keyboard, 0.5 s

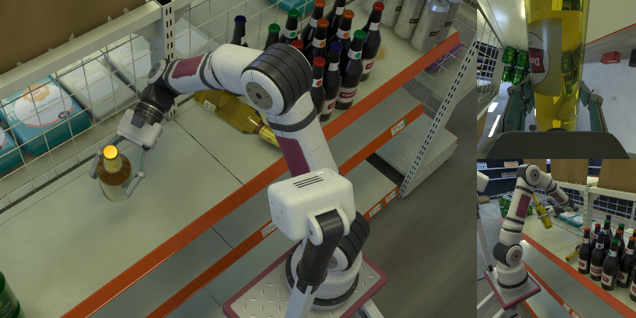R -201 1035 713, -42 41 -81, 91 22 -36, 69. Camera 1189, 5 80 60, 100 -6 0

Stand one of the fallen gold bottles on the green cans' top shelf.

> a49 s36 k16 e12 l2 x18
